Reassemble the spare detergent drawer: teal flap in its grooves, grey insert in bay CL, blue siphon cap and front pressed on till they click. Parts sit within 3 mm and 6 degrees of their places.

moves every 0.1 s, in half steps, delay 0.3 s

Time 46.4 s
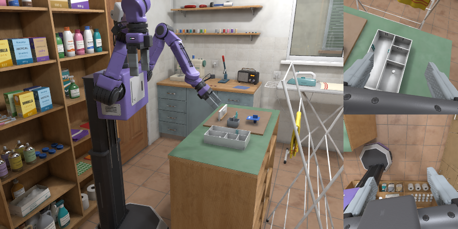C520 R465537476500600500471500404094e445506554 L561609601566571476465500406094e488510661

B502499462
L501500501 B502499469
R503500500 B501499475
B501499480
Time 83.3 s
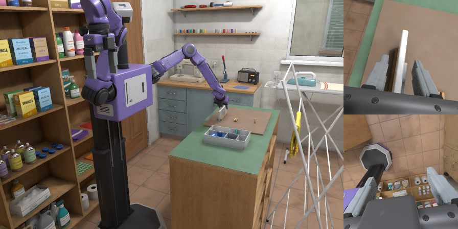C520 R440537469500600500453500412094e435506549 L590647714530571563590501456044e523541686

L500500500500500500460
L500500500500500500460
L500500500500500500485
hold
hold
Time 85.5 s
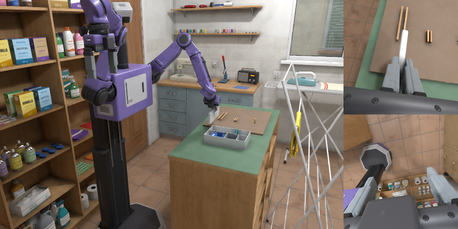C520 R440537469500600500453500412094e435506550 L565632662532571563589500455012e517524664

L447504399
L460504421
L471504444
L484502469
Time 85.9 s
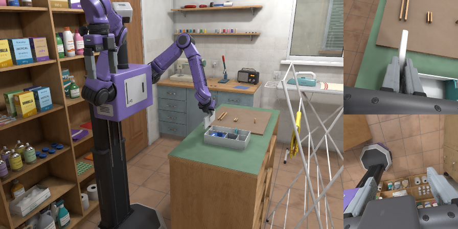C520 R440537469500600500453500412094e435506550 L555633642532571563589500455012e517524651

hold
hold
hold
hold
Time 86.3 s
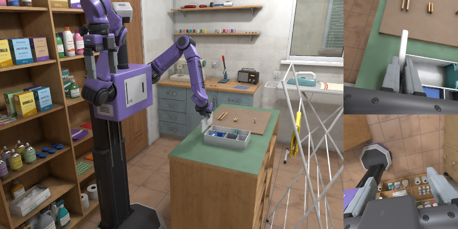C520 R440537469500600500453500412094e435506550 L551633633531571563589500455012e517526644

L501516499
L503530497
L507546496
L509550494
L507546496
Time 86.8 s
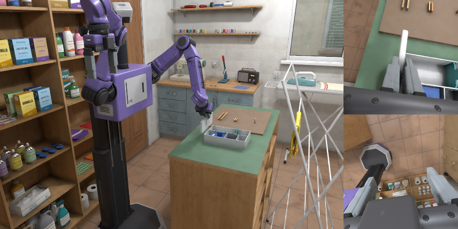C520 R440537469500600500453500412094e435506549 L551635632531571563590500456012e518527643

L503538497
L501530499
L500522500
L500514500
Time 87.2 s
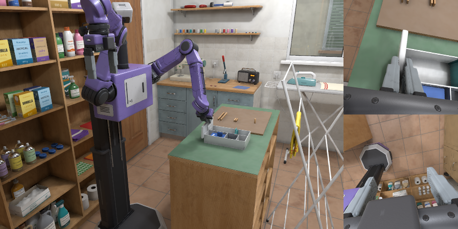C520 R440537469500600500453500412094e435506549 L552642632531571563590501456012e521532641

hold
hold
hold
L500500500
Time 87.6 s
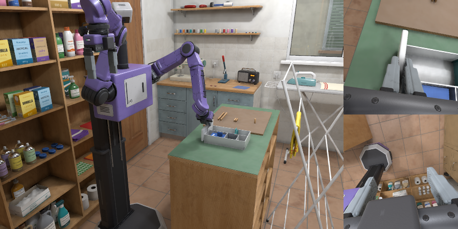C520 R440537469500600500453500412094e435506550 L552646632531571563590500455012e523535639

L500502500
L500512500
L500524500
L500530500
L500526500
hold
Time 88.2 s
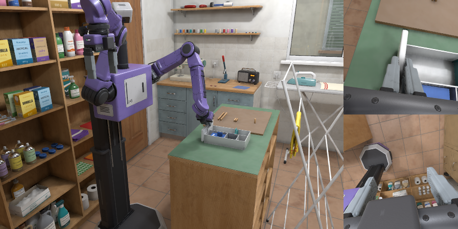C520 R440537469500600500453500412094e435506549 L552647632531571563590500455012e523536639

hold
L500514500
L500512500
L500506500
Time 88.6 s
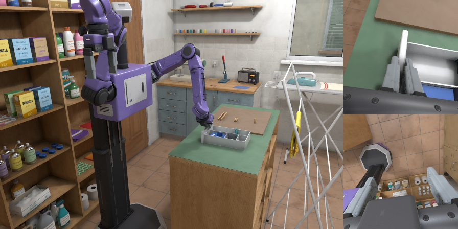C520 R439537469500600500453500412094e435506550 L552650632532570563590500456012e524539638

L500498500
L500492500e494488503
L500486500
hold
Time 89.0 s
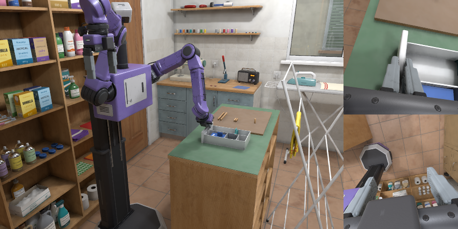C520 R439537469500600500453500412094e435506550 L552650632532570564590500456012e524539638

hold
hold
hold
hold
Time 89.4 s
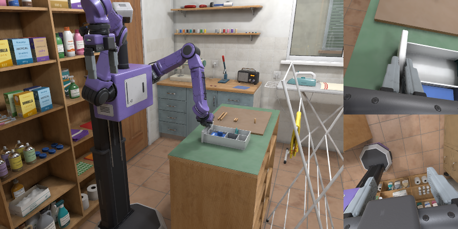C520 R440537469500600500453500412094e435506549 L552648632531571563589501455012e523537638

L499504499
L499508499
L499508499
L500504500499500501522
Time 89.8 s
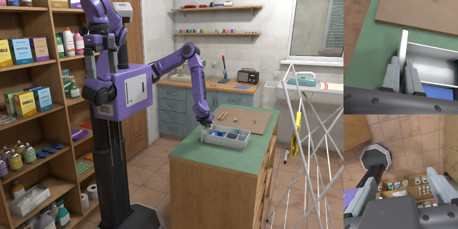C520 R440537469500600500453500412094e435506549 L552648632531571564589501455012e523537638

hold
hold
L500500500500500500500
L500498500
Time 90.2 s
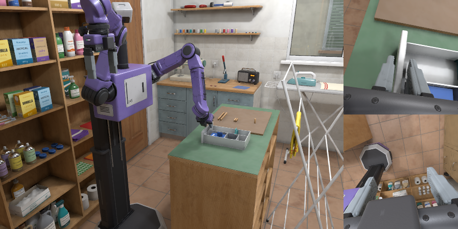C520 R440537469500600500453500412094e435506550 L552649632531571563590500455034e524538638

L500484500
L499466499
L492442489
L486424474
L477418456
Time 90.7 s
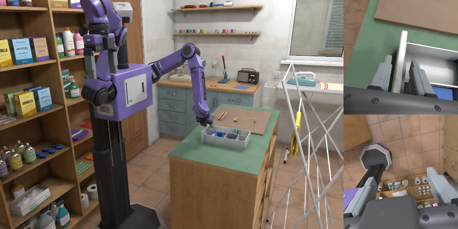C520 R440537469500600500453500412094e435506550 L552649632531571563590500455034e523537638

L471420441
L469434439
L471446441
L478462454
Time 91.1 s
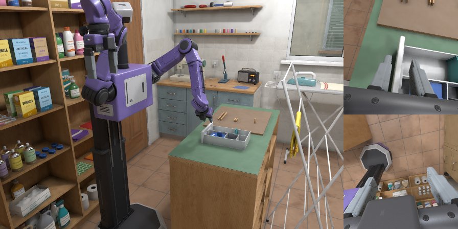C520 R440537469500600500453500412094e435506550 L550636627531571563589500455034e518528640

L484474469
hold
L496494493
hold
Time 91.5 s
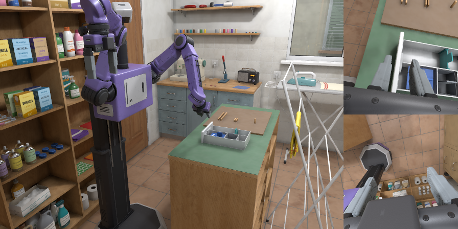C520 R440537469500600500453500412094e435506550 L545627618531571563589500455034e514525637

hold
hold
hold
hold
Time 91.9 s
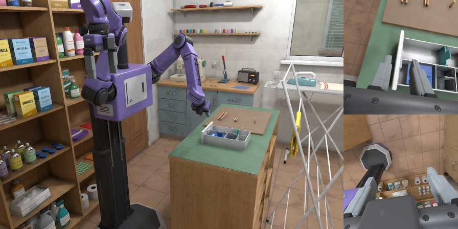C520 R440537469500600500453500412094e435506550 L544625616531571563590500455034e513525636

hold
hold
hold
hold
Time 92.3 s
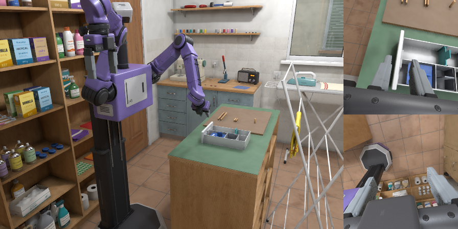C520 R440537469500600500453500412094e435506550 L544626616531571563590500455034e513525636

hold
hold
hold
hold
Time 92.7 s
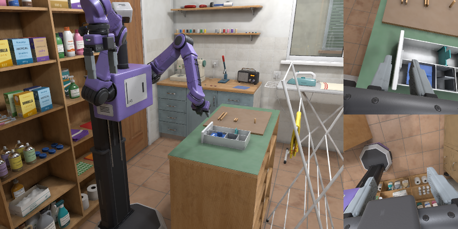C520 R440537469500600500453500412094e435506550 L544626616531571563590500455034e513525636

done
